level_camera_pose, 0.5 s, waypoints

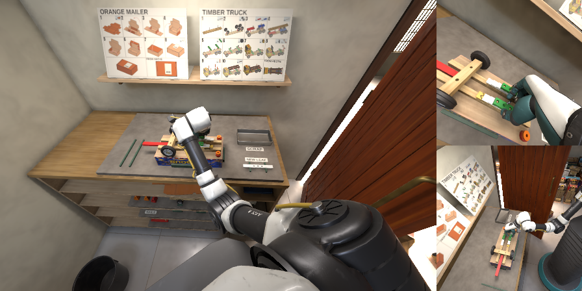R -99 523 543, -13 99 -2, 5 3 100, 14, tips 15 26 125, 15 67 126, 7 43 74, -10 40 66, -21 39 60. Base. Head -33 46. Camera 689, 0 72 69, 100 0 0
R475631386487599498505503600014t500500500i500500500m500500500r500500500l500500500 B500500500 E500500

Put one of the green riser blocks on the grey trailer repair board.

R475635386487599498505502600002t500508500i501492500l500500499 E503499
